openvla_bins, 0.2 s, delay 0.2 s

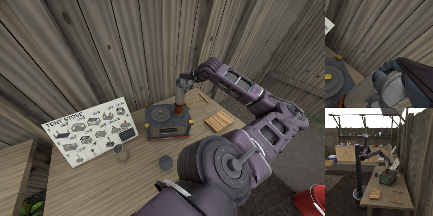R 104 -106 581, -8 59 80, -48 -73 49, 48, tips 13 8 105, 20 70 105, 6 69 105, -8 34 48, -18 34 44. Base. Head -52 46. Camera 1434, 0 -69 -72

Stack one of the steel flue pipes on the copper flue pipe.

128 129 129 126 128 128 106 128 128 128 128 128 128 128 128 128 128 128 128 128 128 128 128 128 128 128 128
